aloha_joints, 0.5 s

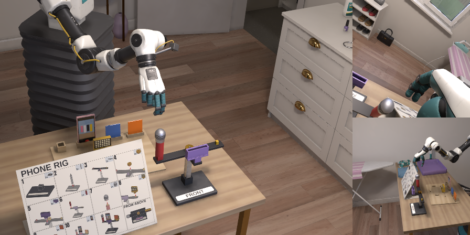R joints 49 26 76 -5 -97 35, 569 -500 377, 1 -1 -100, 62 -79 1, 36, tips 15 21 124, 23 72 125, 6 72 125, -10 40 66, -21 39 59. Torso joints 454. Base. Camera 1054 -1870 1373, -23 78 -58, 94 32 5
[0.859, 0.448, 1.332, -0.087, -1.694, 0.604, 0.37, 0.015, 0.021, 0.124, 0.023, 0.072, 0.125, 0.006, 0.072, 0.125, -0.010, 0.040, 0.066, -0.021, 0.039, 0.059, 0.454, 0.000, 0.000, 0.000]

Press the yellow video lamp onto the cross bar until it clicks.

[0.409, 0.556, 1.810, 0.083, -1.761, 0.793, 0.38, 0.015, 0.022, 0.124, 0.023, 0.073, 0.125, 0.006, 0.073, 0.125, -0.010, 0.040, 0.065, -0.021, 0.039, 0.059, 0.454, 0.000, 0.000, 0.000]
